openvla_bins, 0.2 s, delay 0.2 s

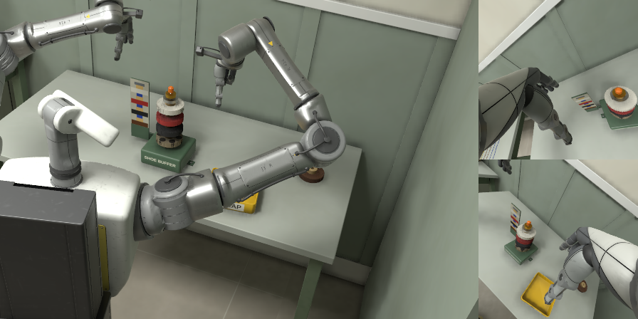R -62 -196 1561, -21 79 58, 4 -58 81, 71, tips 9 -10 133, 16 108 136, 7 47 80, -11 44 71. L -356 -345 1675, -11 79 60, -5 60 -80, 104, tips 9 10 133, 25 -112 135, 7 -113 135, -11 -113 131. Base. Camera 1929, 10 -79 -60

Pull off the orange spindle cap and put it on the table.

118 125 131 130 130 120 176 128 128 128 128 128 128 128 128 128 128 128 128 128 128 128 128 128 128 255 128 128 128 128 128 128 128 128 128 128 128 128 128 128 128
